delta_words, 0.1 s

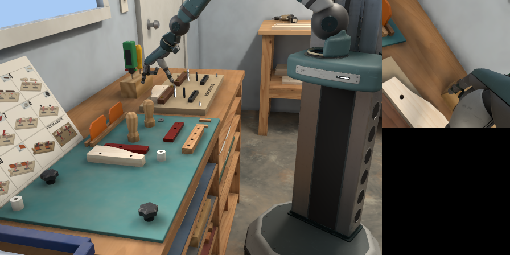R -148 396 1425, 7 99 15, -99 5 12, 71, tips 16 -11 123, 16 105 124, 6 44 75. Base. Camera 1284, -1 39 92, 100 3 0

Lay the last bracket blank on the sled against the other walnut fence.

R left 17 up 6 near 29 tipaway 1 ccw 4 close 17t499513501i499487501m500500500 B500500500
